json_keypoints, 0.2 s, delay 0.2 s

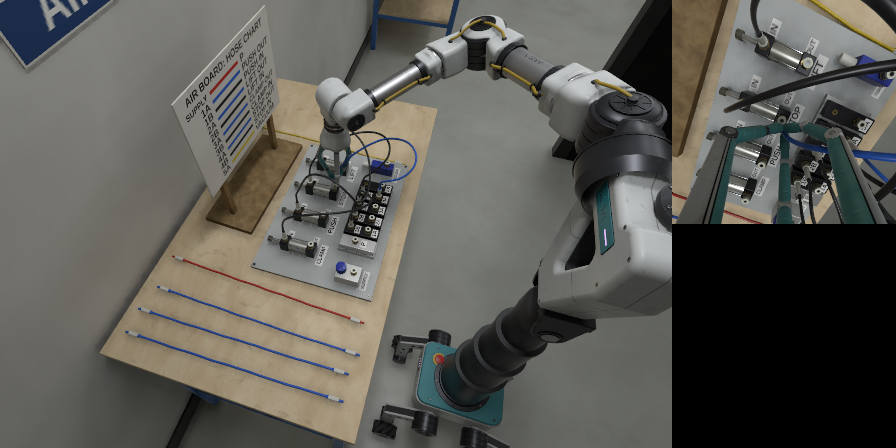R 572 -315 954, 0 0 -100, -99 11 0, 2, tips 0 -7 200, 4 2 199, -8 6 200. Base. Camera 330 417 1841, 18 -53 -83, -95 -31 -1
{"arm": {"points": [571.8, -315.5, 1073.6, 582.9, -316.2, 953.6, 561.1, -313.9, 953.5], "thumb": [0.0, -7.5, 199.6], "index": [4.3, 2.1, 199.2], "middle": [-7.8, 6.0, 200.0]}, "base": [0.0, 0.0, 0.000]}

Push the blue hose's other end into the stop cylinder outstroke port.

{"arm": {"points": [577.2, -317.8, 1070.0, 587.6, -319.3, 950.1, 567.7, -317.1, 950.0], "thumb": [0.0, 0.5, 196.6], "index": [-3.6, -1.8, 196.2], "middle": [2.6, -1.3, 195.9]}, "base": [0.0, -0.2, 0.000]}
